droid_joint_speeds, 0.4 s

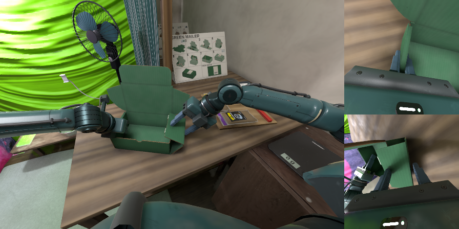R joints 66 62 -68 122 89 -58 76, 426 -134 80, 23 58 -78, -28 -73 -62, 58. L joints 97 36 -113 110 53 -52 69, 524 87 31, 55 -21 -81, -37 -93 -1, 9. Torso joints 341. Base. Head -14 41. Camera 109 -21 436, 73 -19 -66, -25 -97 0

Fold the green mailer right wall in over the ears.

[0.34, -0.54, -0.24, -0.24, -0.22, -0.52, 0.39, 0.50, 0.00, 0.00, 0.00, 0.00, 0.00, 0.00, 0.00, 1.00, 0.001, 0.000, 0.000, 0.000, 0.00, 0.00]
